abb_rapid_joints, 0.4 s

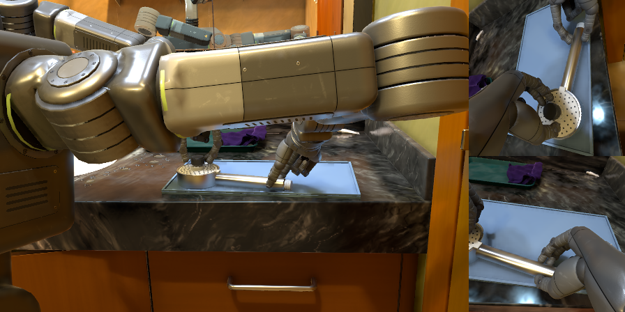R joints -48 103 42 115 91 -26 41, 491 -279 29, -2 50 -87, 100 4 0, 19, tips 16 27 124, 24 60 125, 6 62 125, -10 43 56, -22 42 51. L joints 123 5 -112 92 92 -49 46, 481 -110 65, -12 11 -99, -72 68 16, 36, tips 15 -21 125, 24 -72 126, 6 -72 125, -10 -40 66, -21 -39 59. Torso joints 178. Base. Camera -316 -556 322, 88 40 -27, 40 -92 -4
T_ROB_R: MoveAbsJ [-47.6,103.1,42.2,114.5,91.5,-26.5,41.4], vmax, fine, tool0;
T_ROB_R: g_MoveTo 18.7;
T_ROB_R: Set_thumb [15.9,27.2,124.3];
T_ROB_R: Set_index [24.1,59.7,125.1];
T_ROB_R: Set_middle [6.3,62.1,125.3];
T_ROB_R: Set_ring [-10.1,42.7,56.0];
T_ROB_R: Set_little [-21.9,41.7,51.0];
T_ROB_L: MoveAbsJ [122.6,4.6,-112.2,92.0,92.4,-49.3,46.5], vmax, fine, tool0;
T_ROB_L: g_MoveTo 35.9;
T_ROB_L: Set_thumb [15.2,-21.2,124.5];
T_ROB_L: Set_index [24.2,-72.2,126.0];
T_ROB_L: Set_middle [5.9,-71.9,125.1];
T_ROB_L: Set_ring [-10.0,-40.0,65.9];
T_ROB_L: Set_little [-21.2,-39.3,59.4];
Set_torso [177.8];
Set_base [0.0,0.0,0.0];

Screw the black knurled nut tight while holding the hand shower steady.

T_ROB_R: MoveAbsJ [-47.7,103.4,42.0,114.4,91.2,-26.3,41.9], vmax, fine, tool0;
T_ROB_R: g_MoveTo 3.6;
T_ROB_R: Set_thumb [18.2,43.1,120.2];
T_ROB_R: Set_index [23.2,54.7,123.2];
T_ROB_R: Set_middle [5.7,52.0,121.2];
T_ROB_R: Set_ring [-10.2,43.0,55.9];
T_ROB_R: Set_little [-21.5,41.7,50.9];
T_ROB_L: MoveAbsJ [120.8,-3.5,-108.2,89.0,83.6,-75.9,102.5], vmax, fine, tool0;
T_ROB_L: g_MoveTo 36.5;
T_ROB_L: Set_thumb [15.4,-21.2,124.5];
T_ROB_L: Set_middle [5.8,-71.8,125.1];
T_ROB_L: Set_ring [-10.0,-39.9,65.8];
T_ROB_L: Set_little [-21.0,-39.2,59.4];
